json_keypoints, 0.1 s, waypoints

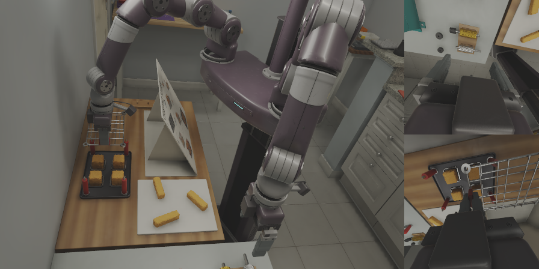R 512 -137 141, -1 0 -100, -39 -92 1, 9. L 344 404 226, -1 0 -100, -40 -92 0, 94. Base. Camera 753 642 822, -51 -61 -61, -83 54 15
{"right": {"points": [512.8, -136.7, 261.4, 517.2, -123.7, 141.3, 505.9, -150.8, 141.5]}, "left": {"points": [345.0, 404.4, 346.5, 321.2, 352.1, 226.7, 367.1, 456.4, 226.2]}, "base": [0.0, 0.0, 0.000]}

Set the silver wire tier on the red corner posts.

{"right": {"points": [533.0, -91.3, 261.5, 535.2, -81.1, 141.5, 528.5, -99.9, 141.5]}, "left": {"points": [345.3, 404.5, 346.2, 322.0, 352.0, 226.4, 367.3, 456.6, 226.0]}, "base": [0.7, 0.0, 0.001]}
